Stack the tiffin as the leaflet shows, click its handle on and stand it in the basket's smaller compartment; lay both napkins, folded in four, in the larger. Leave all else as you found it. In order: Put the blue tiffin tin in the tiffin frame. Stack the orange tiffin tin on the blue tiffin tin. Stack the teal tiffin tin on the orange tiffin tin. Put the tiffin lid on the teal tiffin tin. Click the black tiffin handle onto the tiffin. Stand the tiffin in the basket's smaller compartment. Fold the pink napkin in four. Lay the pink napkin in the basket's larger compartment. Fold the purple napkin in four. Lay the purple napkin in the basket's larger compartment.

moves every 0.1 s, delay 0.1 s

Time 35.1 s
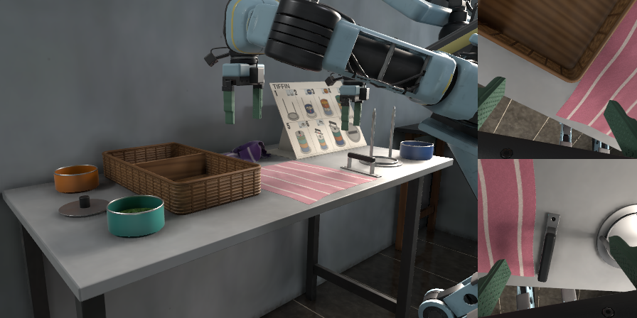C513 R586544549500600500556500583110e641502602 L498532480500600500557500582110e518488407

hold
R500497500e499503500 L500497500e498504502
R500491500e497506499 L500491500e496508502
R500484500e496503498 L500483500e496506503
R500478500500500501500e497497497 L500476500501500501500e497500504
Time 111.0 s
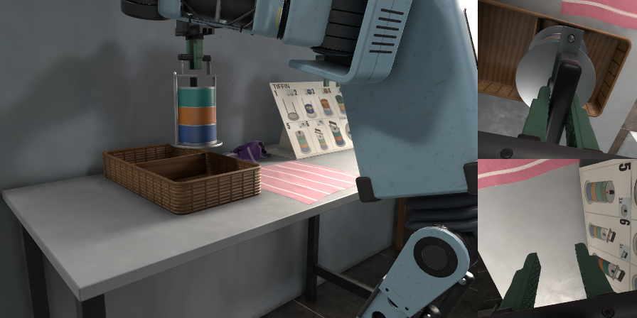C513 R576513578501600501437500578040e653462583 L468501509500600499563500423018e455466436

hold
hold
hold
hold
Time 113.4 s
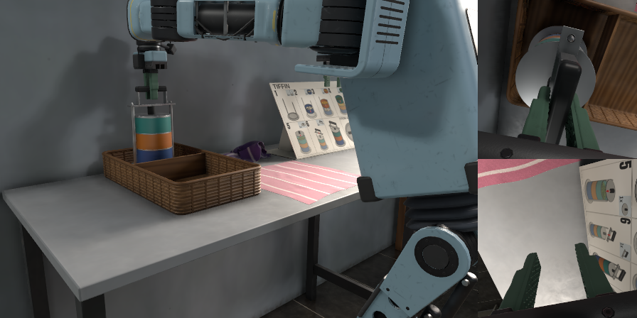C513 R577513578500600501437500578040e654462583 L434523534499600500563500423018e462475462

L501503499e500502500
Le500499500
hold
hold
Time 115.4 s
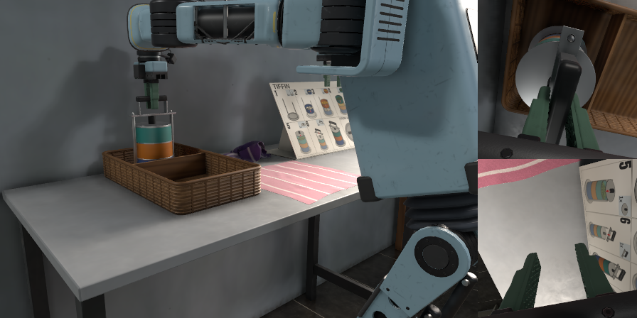C513 R577513578500600501437500578040e654462583 L434529533500600500563500422018e462478462

L500506500
L501496501
hold
hold
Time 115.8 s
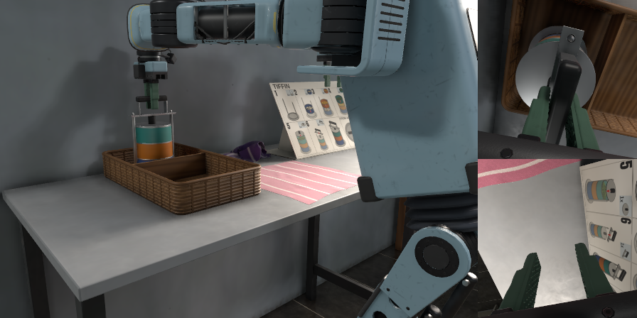C513 R577514578500600500437500578040e653462583 L434529533500600500563500423018e462478462

hold
hold
hold
L500500500500500500528
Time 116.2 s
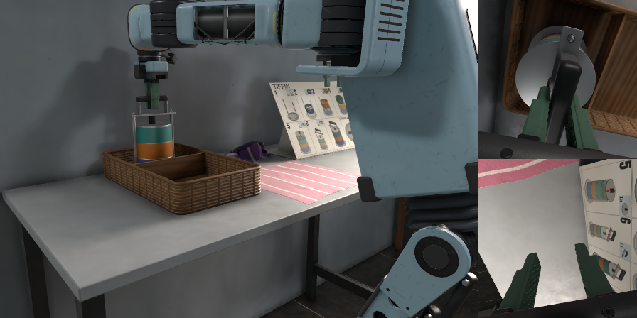C513 R577513578500600501437500578040e654462583 L434529534500600500563500422018e462478462

L501500500
hold
hold
hold
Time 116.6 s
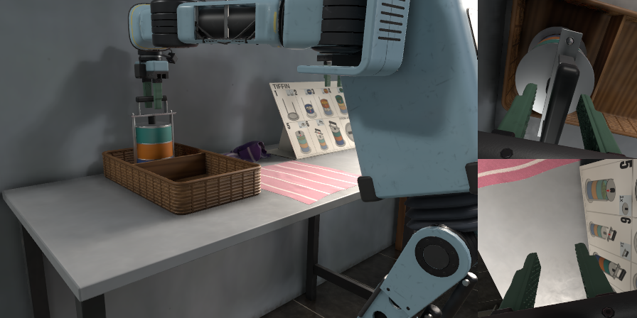C513 R577514578500600501437500578040e654462583 L434529534500600500563500422046e462478462

L499501499
L500498499
L500489500
L501476500
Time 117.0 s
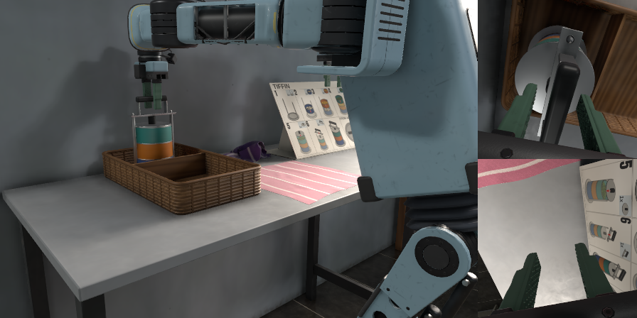C513 R577514578500600501437500578040e654462583 L434529533500600500563500422046e462478462

L503461499
L509453496500500500495
L521454490e497477485
R500501498 L534463483
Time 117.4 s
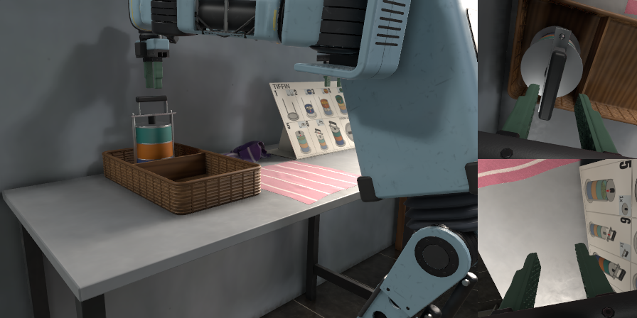C513 R577513578500600501437500578040e654462583 L437512532499600500563501423041e462472461

R498506494 L544476478500499500500
R495512490 L551487475
R492520484500499500500 L556495473499499499500e492500471
R489526479 L558499473e494499475
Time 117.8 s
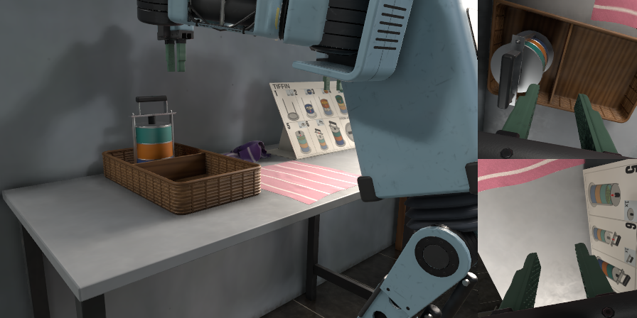C513 R575517575500600500437500577040e652463584 L456502523499600501564501423041e458467449

R487530477500499500500 L559501473499499499500e496499481
R485531477500499500500 L560503473e497500486
R486529476500498501500 L558504475500499499500e499499492
R490530474 L554511477e499501495
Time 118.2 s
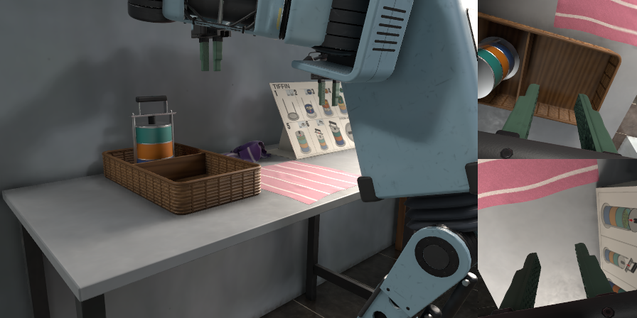C513 R569530565500600500436500576040e644466586 L481503511499600500565501424041e456466441

R495526472500499501500 L544525481
R499525472 L533543485499499499500
R500518479500499500500 L524555488
R500511486 L519559490
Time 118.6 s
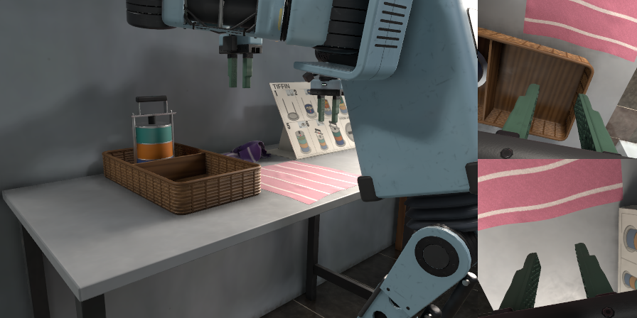C513 R567541554500600500434500575040e636470587 L498516503499600500566501425041e455470440

R501505493 L517560491
L516557492e499526501
L512543494
L508528496
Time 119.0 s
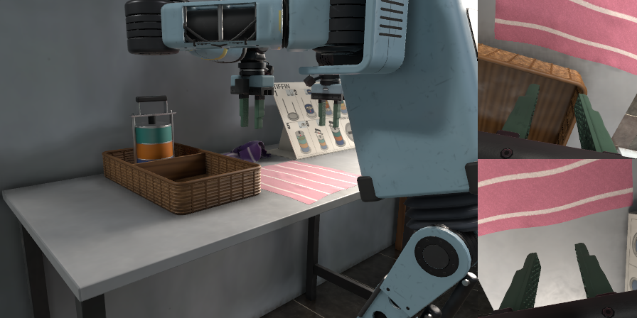C513 R568543551500600500434500575040e634472587 L505541499500600500566500425041e455482440

L504514498
hold
hold
hold
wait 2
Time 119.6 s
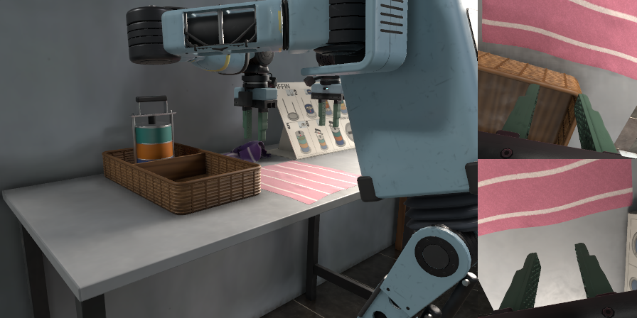C513 R567543551500600500434500575040e634472587 L506546498500600500566500425041e455486441

L499500500
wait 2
R499501500 L500502501
R499507498 L502508501
R499516495 L506516502
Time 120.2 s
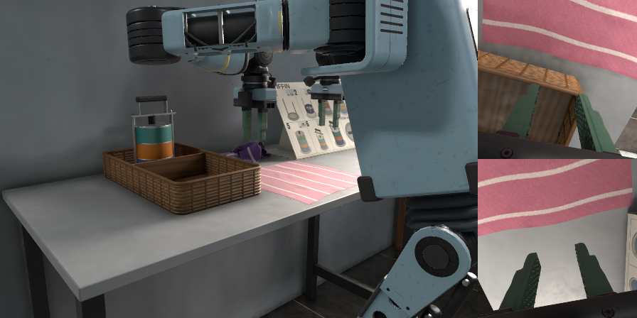C513 R567544551500600500434500575040e634472587 L506546498500600500566500425041e455486440

R499529491e489512501 L511528505
R499540489500501500500e485519500 L515539506
R499544489e485524500 L516544506
R499544491e487526499 L513544505501501500500
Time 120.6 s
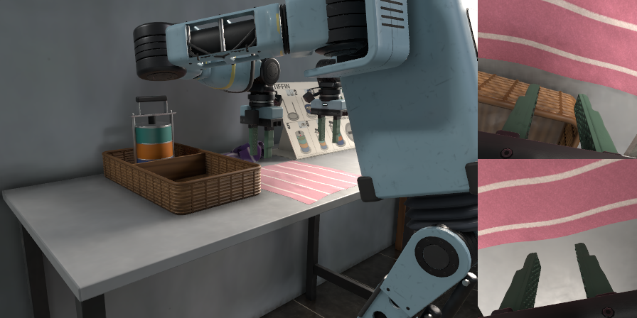C513 R567557548500600500435500576040e629478587 L511560500500600499566500425041e457493445

R500540494e491524498 L508540503
R500533497e494519498 L503533502
R500524499 L502524501
R501516499 L501516499
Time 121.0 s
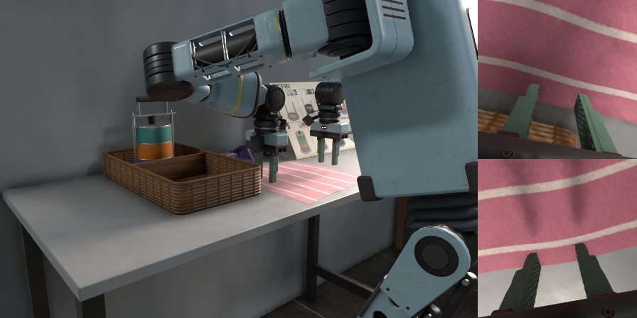C513 R566574545500600500435500576040e624488587 L514576501500600500565500424041e460502449

R500506500 L499506500
hold
L500500500
R500500500
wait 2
R500501500 L500501500
R500502500500501500500 L500502500
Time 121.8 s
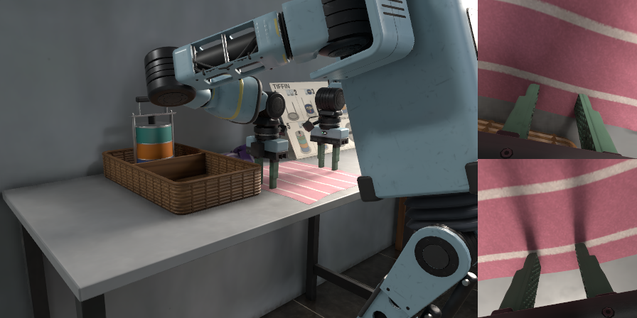C513 R566576545500600500435500576040e624490586 L514579501500600500565500424041e460505449

R500503500 L500503500
R500503500500500500500 L500504500
R500503500500499500500
hold
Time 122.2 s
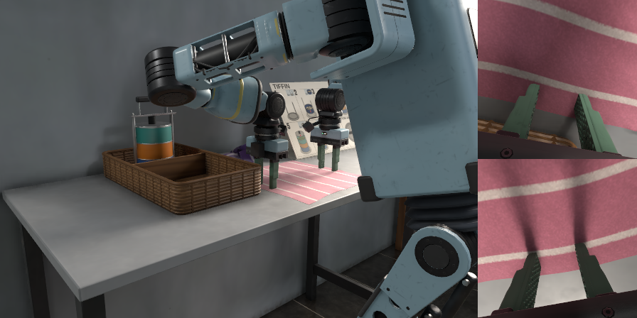C513 R566577545500600500435500576039e624491586 L514579501500600500565500424041e460505449

hold
R500503500500500500490 L500503500500500500490
R500503500500501500490 L500503500500500500490
R500503500500501500490 L500503500500500500490
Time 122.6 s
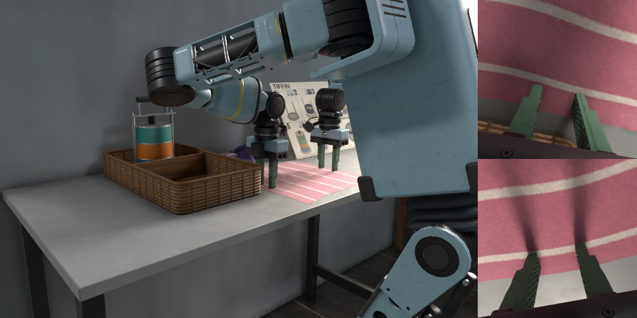C513 R566577545500600500435500576030e624491586 L515579501500600500565500424031e460505449

R500502501500500500490 L499503500501500500490
R500502501500499500490 L499503500501500500490
R500503501500500500490 L499503500500500500490
R500503501500501500490 L500503500500500501492
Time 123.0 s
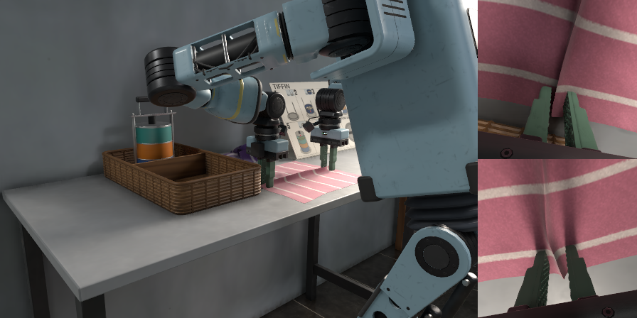C513 R566577545499600500435500576013e624491586 L515579501500600501565500424012e460505449

R501503501500500500495 L499503500500500501494
R501503501500499499495 L499503500500499500500
hold
hold
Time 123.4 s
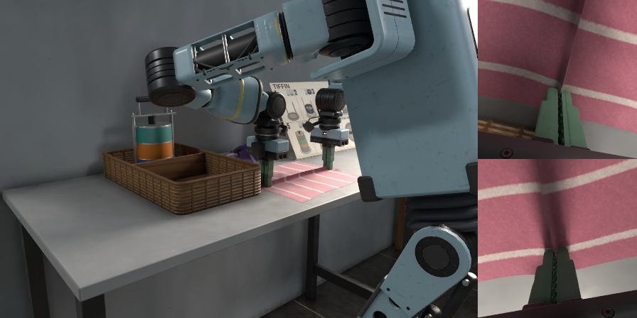C513 R566577545500600500435500576002e624491586 L515579501500600500565500424003e460505449

R498496504 L497496503
R494488508 L493488508
R488476514 L488476514
R485468518 L484468518
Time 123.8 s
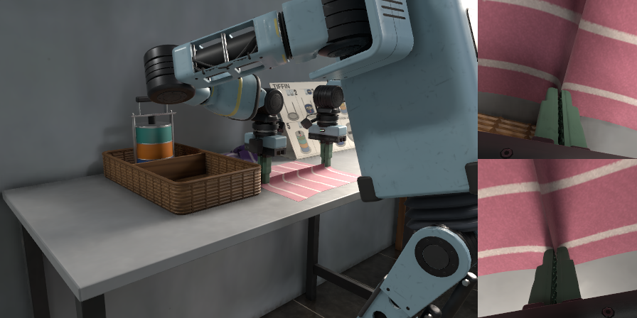C513 R565573547500600500435500576002e624489587 L513575503500600500565500424003e460504449

R480463524500501500500 L479463525499501500500
R475461529 L475461531
R472461534500501500500e492477498 L471460535500501500500
R471461535500501500500 L470460536500502500500
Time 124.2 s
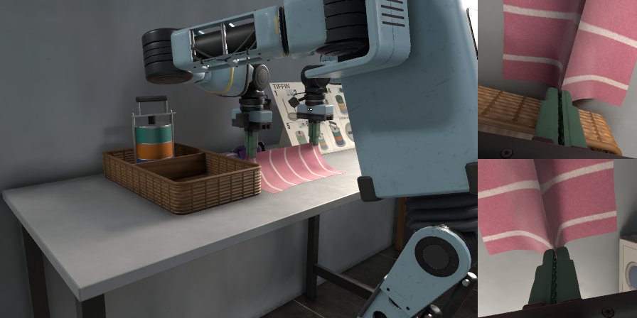C513 R554555561500600500436500576002e623478587 L502557517500600500565500424003e459493453

R471461535501502500500 L470460536e504476517
R471462535 L470462536500501500500e505478518
R471466534 L470466536e507482519
R473472532500500499500 L473472533e509486520
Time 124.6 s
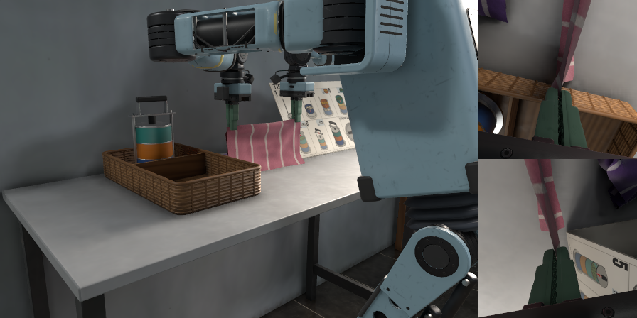C513 R542539576500600500437500577002e617471585 L489541533500600500563500422003e462484461

R479480525 L479479525
R487491516 L487490516
R500507500 L500508500
R512521485 L512521486
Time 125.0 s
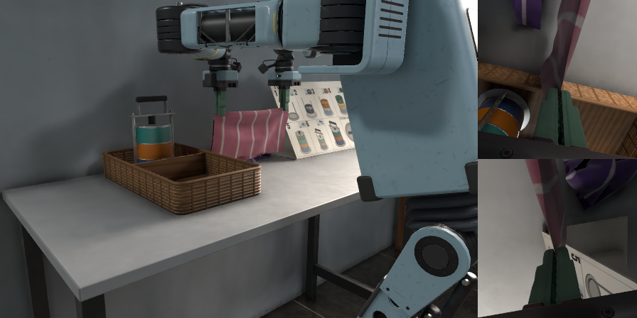C513 R536534583501600500437500577002e612470584 L483535540500600500563500422003e464481466

R522531475 L521531474
R527533469e518510506 L526533469
R529535467e517510505 L528536467e493515482
R529535467e514513504 L528536467
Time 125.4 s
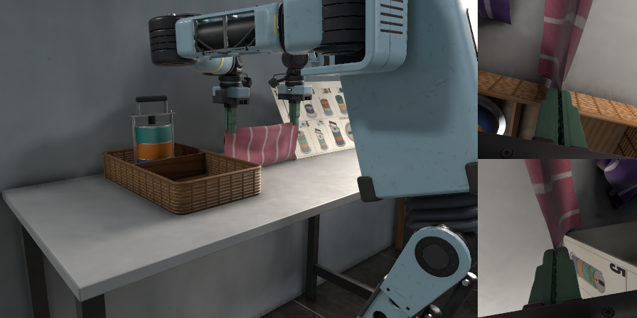C513 R545547572500600501437500577002e618474586 L492549529500600500563500422003e461487460

R528535467e512515503 L528535467
R528536466e509517502 L528536466
R528534467e507517501 L527534468
R527531469e505518501 L526532469
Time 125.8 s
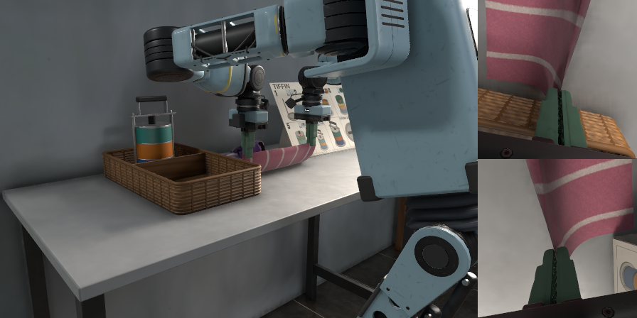C513 R557562557500600501437500578002e623480587 L504564514500600500563500422003e459494454

R525528471500500501500e504518500 L524529471
R522525473500500501528e502517500 L522525474500500500528
R517518479 L517518480
R512513486 L512513485
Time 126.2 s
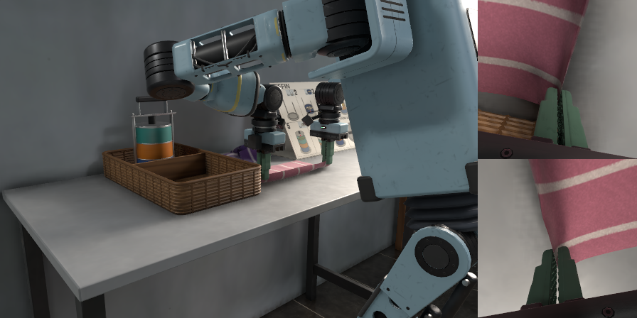C513 R568574544500600500437499578019e624489587 L515576501500600500563500422018e460503450

R507505493 L506505492
R504499497 L502499496
R503488501 L499489497
R503478504500500500510 L496478497500500500510
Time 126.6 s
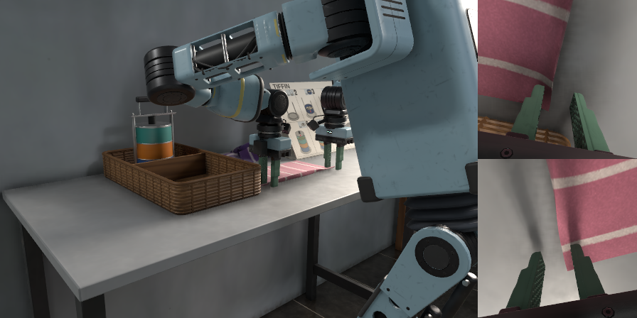C513 R570575542500600500437499578030e625490587 L516576499500600500563500422031e460504449

R500468511 L490468502
R494462518 L483462508
R487460526e508472500 L477460516
R483463529499500499500 L475463521
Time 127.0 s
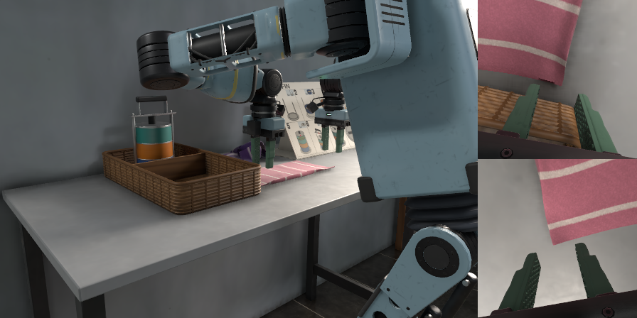C513 R569560548499600501437499578040e630482587 L511562501500600500563500422041e458497447

R485471525 L478471518
R490481516 L485480512
R495490508 L492490507
L498497502
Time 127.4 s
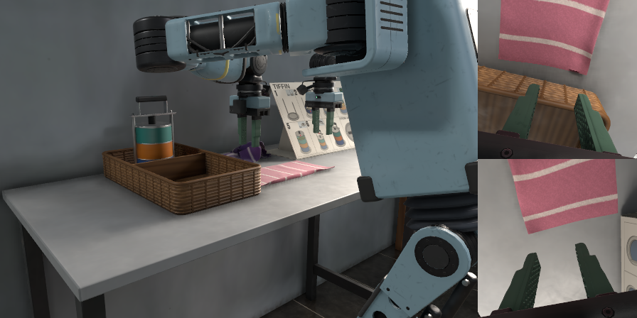C513 R563549557500600500437500578040e631475587 L503551508500600500563500422041e457490446

L500500500
hold
R500501499500501500520 L500500502500501500520
R500502493500505500500 L499502508500505500500
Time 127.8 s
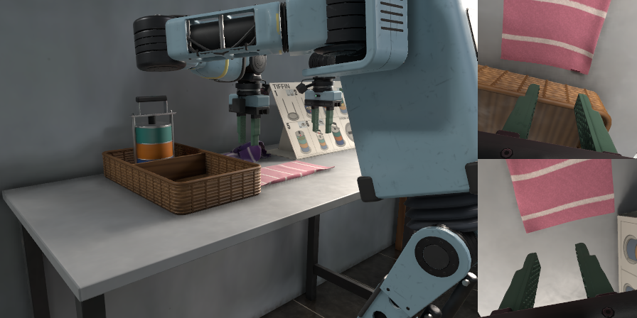C513 R563549557500600500437500578040e632474587 L503551508500600500563500422042e457489447

R500504486500511500500 L498504516500511500500
R499508475501520501500 L497507528500520500500e507499522
R498511467501528501500 L497510539500528500500e511499531
R495512462501533501500 L500511544500533500500
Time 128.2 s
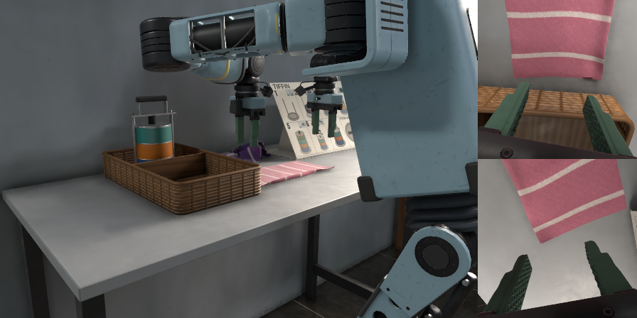C513 R563552547500600500461499592060e626476587 L502554520500600500539500408061e460489456

R490512462500535500500e464510494 L505512544500535500500
R483512464500536501500e461511491 L511512541500536500500
R479513470501536501500e462514489 L515512537500536500500
R475512475500536501500e464515487 L519512531500536500500
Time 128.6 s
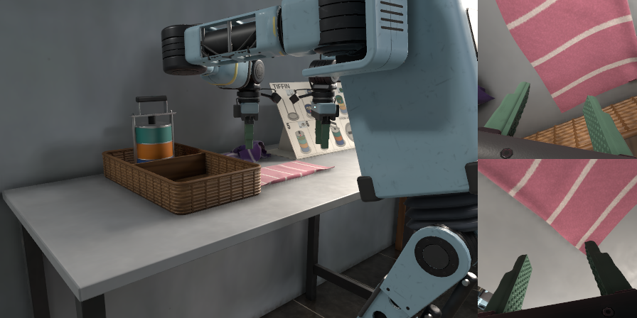C513 R556557532500600501513499599060e609481584 L506558537500600499487499401061e468491471

R472513480500536501500 L523514525500536500500
R470512486500536501500 L525513520501536500500
R471513491500535501500 L524513515501535500500
R475516496500530501500 L521517509500530500500
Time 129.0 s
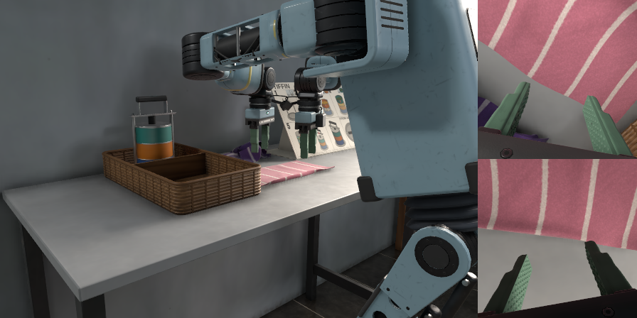C513 R544563526500600500561500579060e597489578 L516564546500600500439500421061e477495481

R481520499500522501500e487514491 L516520505500522500500
R488525500500513501500 L510524503500513500500e508510506
R495526500500506500500 L504525502501506500500e506510503
R499520500 L501521500
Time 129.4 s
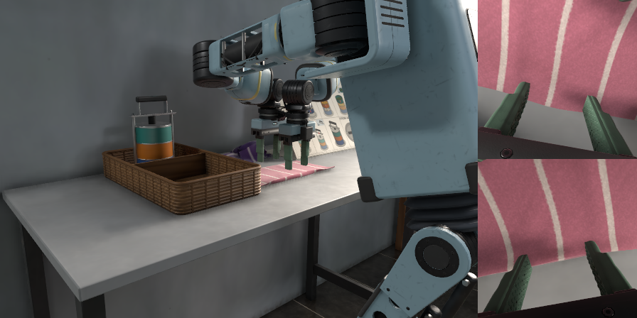C513 R538571526500600500577500564060e593493576 L521573547500600499423499436061e481498484

R500513500 L500514500
R500507500 L500507500
hold
L500500500
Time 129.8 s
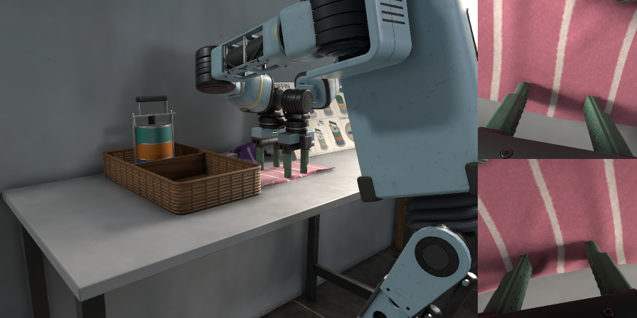C513 R538576526500600500578500563060e592497574 L521578547500600500422500437061e482501484

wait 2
R500501500500501500500 L500501500500501500500
R500502500 L500503500
R500503500 L500504500
R501503500501499500500 L500504500500499500500
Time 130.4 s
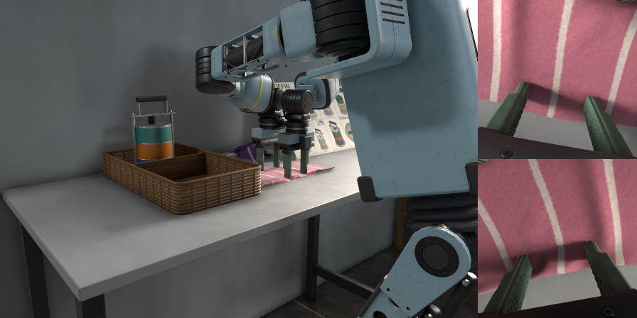C513 R538576526500600500578500562060e593497574 L521579547500600500422500438061e482502484

hold
R500503500500500500500
L499503500499500500500
hold
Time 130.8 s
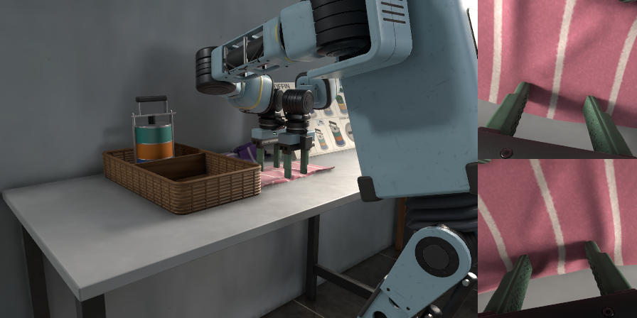C513 R538577526499600500578501563060e593498574 L521579547500600501422500437060e482502484

hold
R501503500501500499490 L500503500500500500490
R501503501501500499490 L500503500500500500490
R501503501501501499490 L499504499499501500490
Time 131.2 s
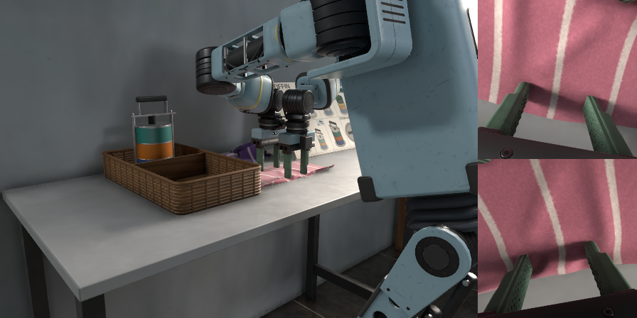C513 R538577526499600500578501563050e593498574 L521579548500600500422501437051e482502484

R501503501500501499490 L499503499499501500490
R501503501500500499490 L499503500500500500490
R501503501501499499490 L499504500500499500490
R501503501501500499490 L499504500500500501490
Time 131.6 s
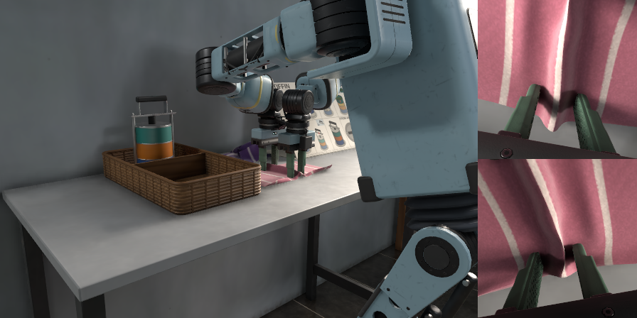C513 R538577526499600500578501562034e593498575 L521579547501600500422501438039e482502484

R501503501500500499490 L499503499499500501490
R501503501500500499490 L500503499499500500490
R501503501500500499490 L499503500500500500490
R501503500500501500492 L499503500500501500491
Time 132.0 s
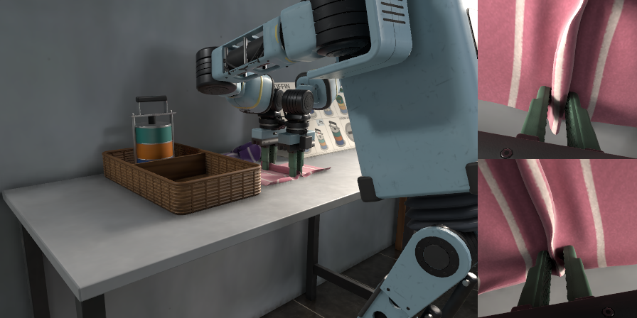C513 R538577526500600500578500563012e593498574 L521579547500600500422500438013e482502484

R500503500500500500494 L499504500500500500494
L499504500499499500495
hold
hold
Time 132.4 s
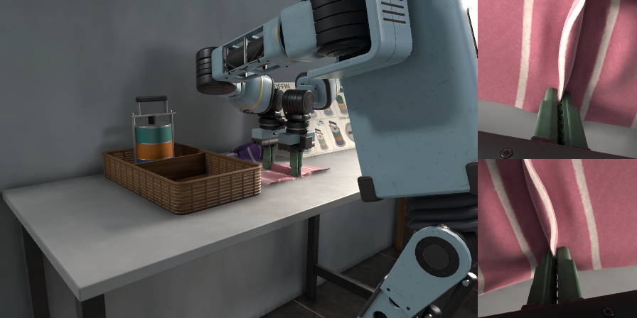C513 R538577526499600500578500563004e593498574 L521579548500600500422500437003e482502484

hold
R501499500 L499499499
R500492500 L499492499
R500481500500501499500 L499480500
R500470500 L499470500501501501500
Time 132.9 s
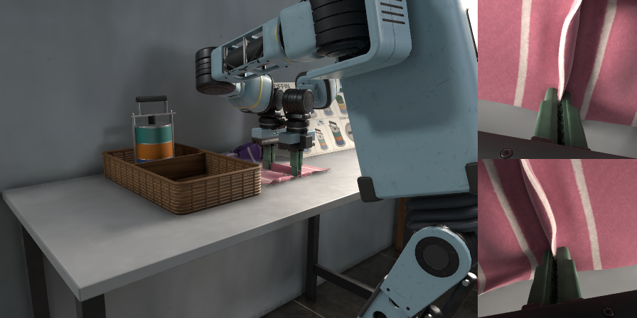C513 R538575526500600500578500563003e593497575 L521578547500600499422500437003e482502484

R500462499500499499500 L499462498500500501500
R499457498499497500500e500473503 L498457496500497500500
R498458497499492500500 L494458491500492500500
R498462495500486499500 L490462485500486500500e485477487
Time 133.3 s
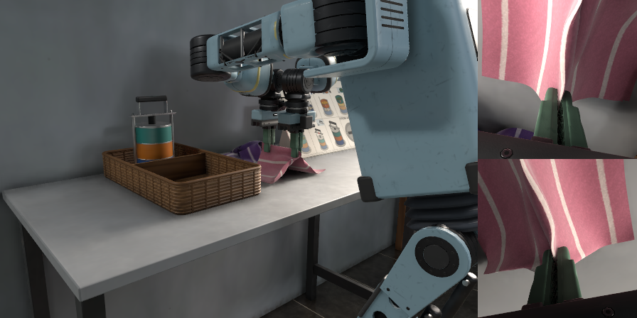C513 R538560526500600500577500564003e593488576 L520562547500600500423500436003e478494483

R497467493500481499500 L487467479500481500500
R496470493500478499500 L485470476500478500500
R496474493499477499500 L485475475499477499500
R496478493499477499500 L485477474499477500500
